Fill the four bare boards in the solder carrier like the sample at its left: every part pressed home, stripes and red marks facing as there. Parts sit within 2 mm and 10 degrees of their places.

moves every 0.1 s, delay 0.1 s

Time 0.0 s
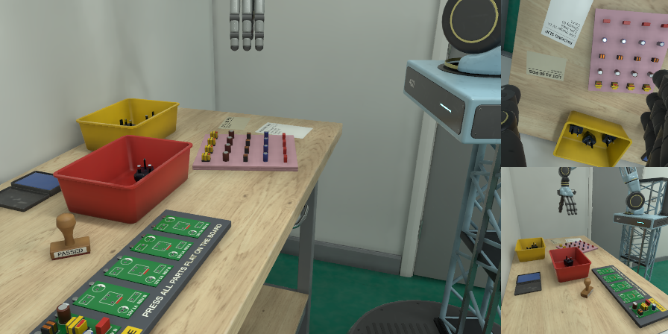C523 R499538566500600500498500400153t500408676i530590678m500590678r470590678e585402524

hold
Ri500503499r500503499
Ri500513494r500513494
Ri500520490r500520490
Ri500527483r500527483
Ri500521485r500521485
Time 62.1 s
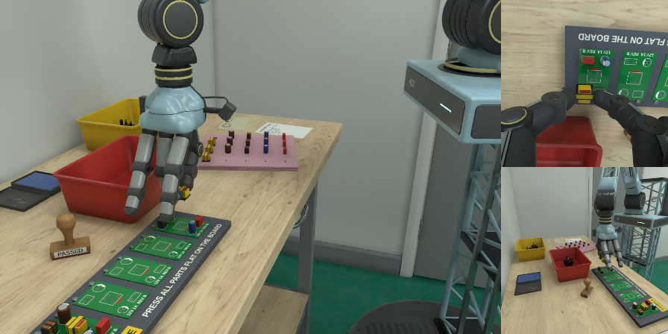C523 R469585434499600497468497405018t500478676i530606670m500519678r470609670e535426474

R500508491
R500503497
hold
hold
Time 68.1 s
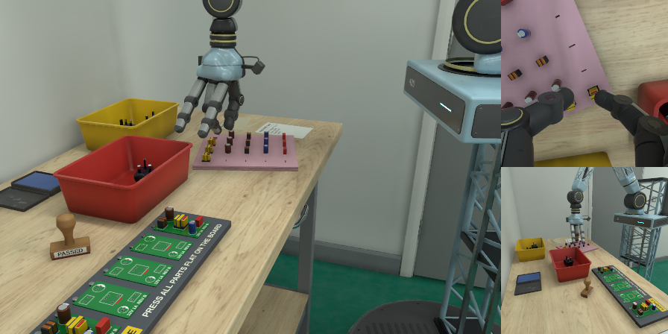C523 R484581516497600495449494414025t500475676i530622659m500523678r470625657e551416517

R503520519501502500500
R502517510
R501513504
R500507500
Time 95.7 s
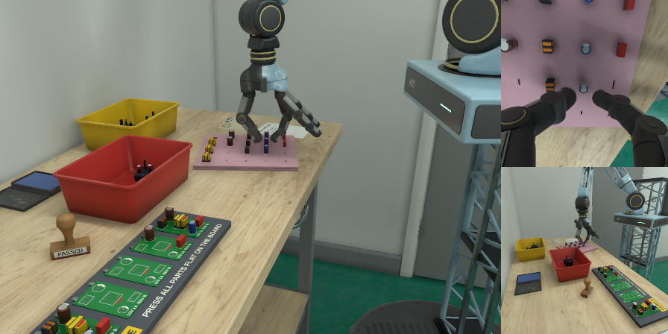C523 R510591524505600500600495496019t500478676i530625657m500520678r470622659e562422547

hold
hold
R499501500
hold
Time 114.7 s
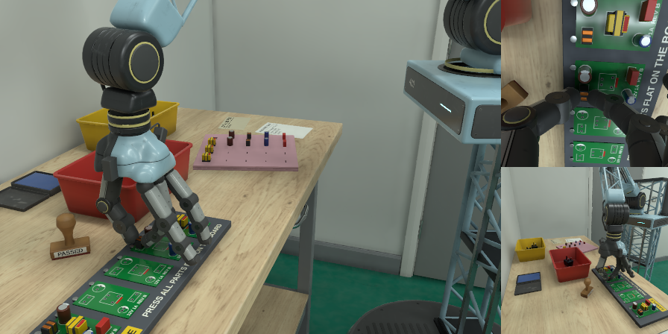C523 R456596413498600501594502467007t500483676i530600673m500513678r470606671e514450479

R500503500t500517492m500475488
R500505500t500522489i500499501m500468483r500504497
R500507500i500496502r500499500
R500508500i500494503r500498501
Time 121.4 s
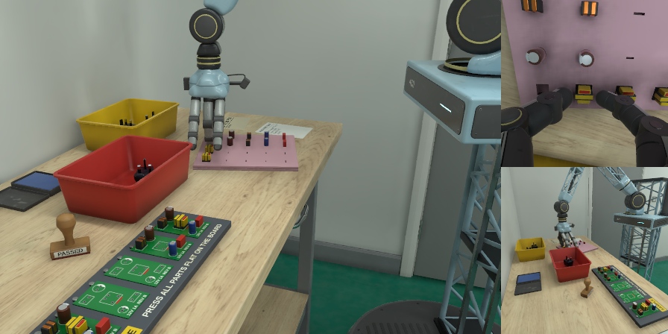C523 R475597540500600496496496400027t500474676i530624657m500524678r470625657e542433540

hold
Rt500505500m500496500
Rt500502500m500496500
Rm500498499r500499501
Rt500503498i500494505m500495498r500494505
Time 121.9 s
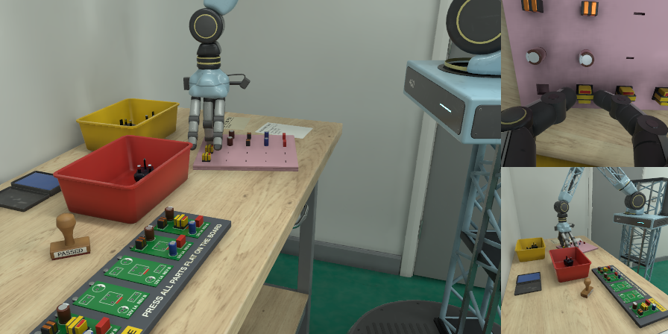C523 R475597540500600496496496400019t500478676i530624657m500520678r470625657e542433540

Ri500493506r500493506
Rt500505499i500492506m500494499r500492506
Rt500504499i500492506r500492506
Ri500492506r500492506
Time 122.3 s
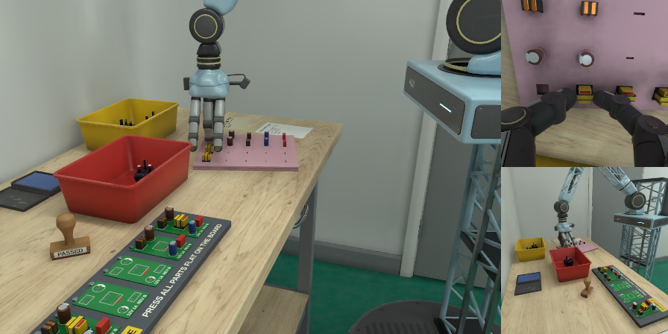C523 R475597540500600496496496400018t500479676i530616664m500520678r470617663e542433540

Ri500492505r500492505
R500499500i500493504m500494498r500493504
R500498500
R500493500
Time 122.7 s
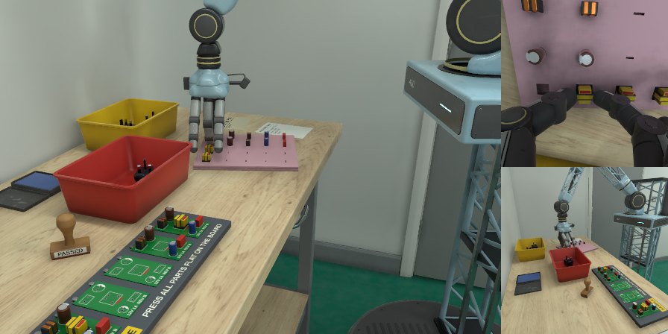C523 R475597540500600496496496400018t500479676i530607670m500520678r470607670e542433540

R500486500i500499501r500499501
R500478498
R500469494500501500500
R499467487
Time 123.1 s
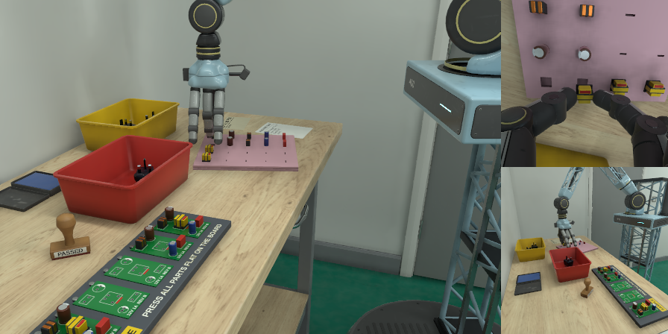C523 R475590539500600496496496400018t500479676i530606671m500520678r470606670e545430539

R498473478500502500500
R497480468
R496484459500503499500
R496486454500503499500
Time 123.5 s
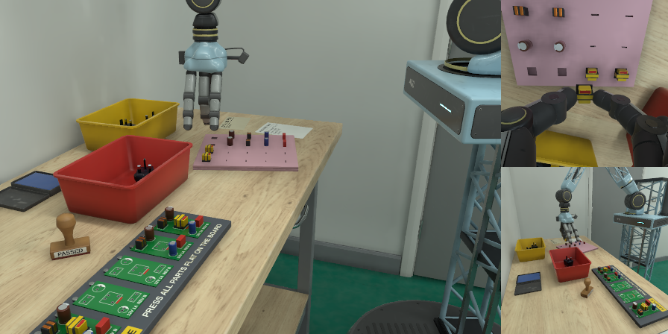C523 R474578528499600496494496400018t500479676i530606671m500520678r470606671e550422532

R496489451500503500500
R496492450500504500500
R496495449500504500500
R495498449500503500500
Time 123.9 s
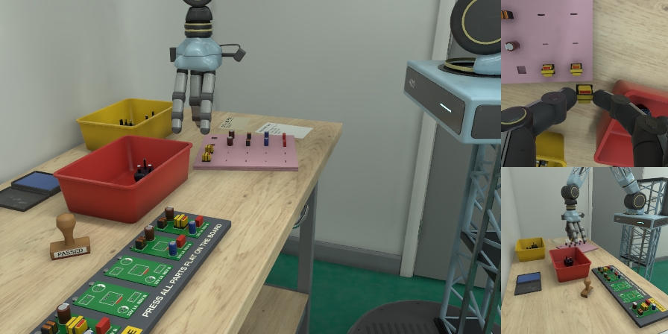C523 R472574506500600497488497401018t500479676i530606671m500520678r470606671e549418520

R495499450499503500500
R496499450499503500500
R496500450500503500500
R496500449500503500500
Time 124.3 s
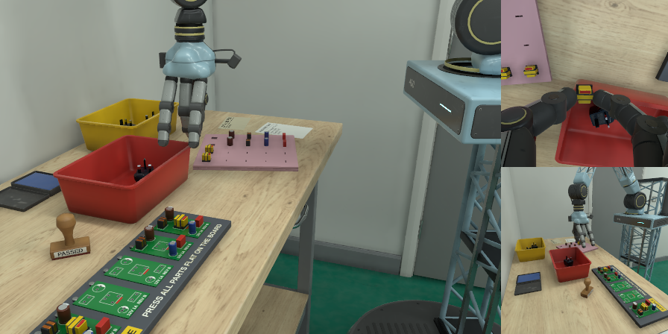C523 R470574484500600497483497402018t500479676i530606671m500520678r470606671e546418508

R495500449499503500500
R496500451499504500500
R496500451499504500500
R496500449500503500500
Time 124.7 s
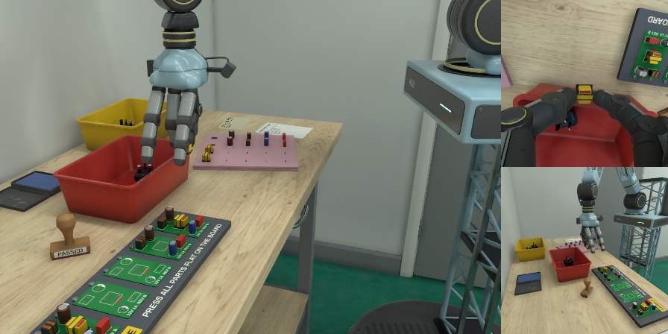C523 R468574462500600496477496403018t500479676i530606671m500520678r470606671e542420497

R496500450500503500500
R495502450500503501500
R495506450499504501500
R496512450499503500500
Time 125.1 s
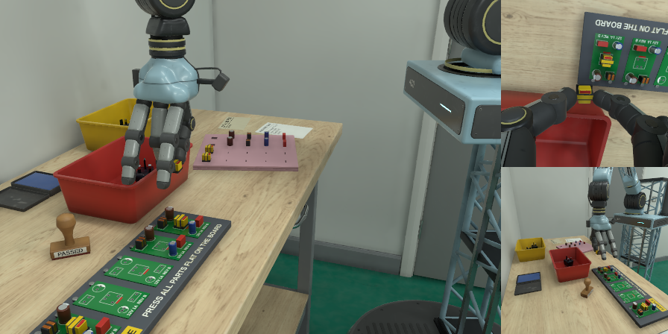C523 R466574440499600497473497404018t500479676i530606671m500520678r470606671e538422484

R496518452499503500500
R496522457500503500500
R497523465500502501500
R498520474499502501500
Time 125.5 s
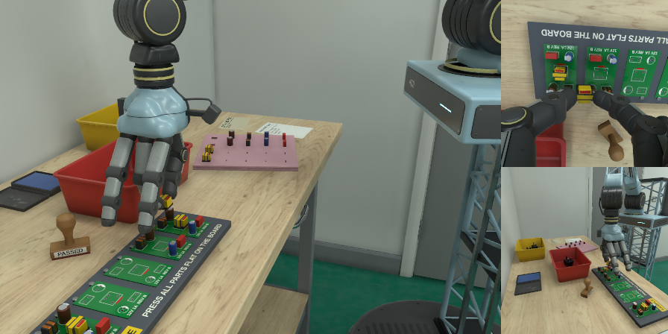C523 R464583420500600497468497405018t500479676i530606671m500520678r470606671e532430471

R499514484
R500509493
R500503497
hold
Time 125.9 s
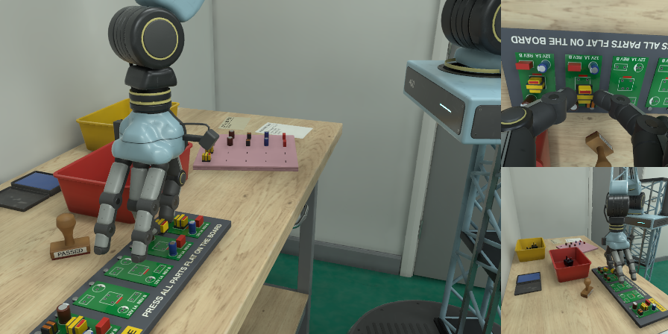C523 R464589414499600496466496406018t500479676i530606671m500520678r470606671e528435465

hold
hold
R500506502498500500500
R500511503496500501500
R499513503
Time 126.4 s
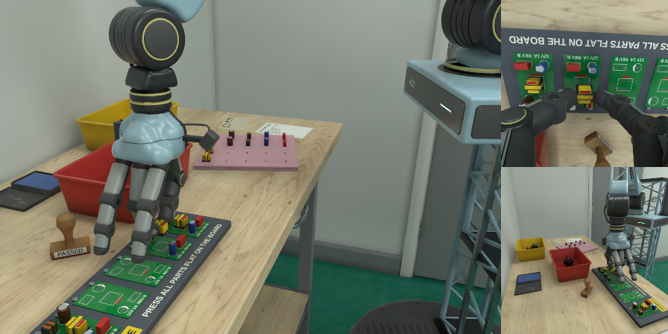C523 R464589414499600495467495406018t500479676i530606671m500520678r470606671e528436466

R500511501
R500509500
R500507501
hold
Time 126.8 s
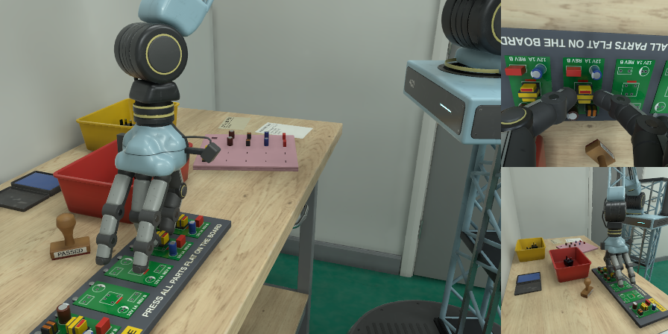C523 R464594414498600493467492406018t500479676i530606671m500520678r470606671e525438467

hold
hold
R500500500
Rt500505498i500501499m500491496r500501500
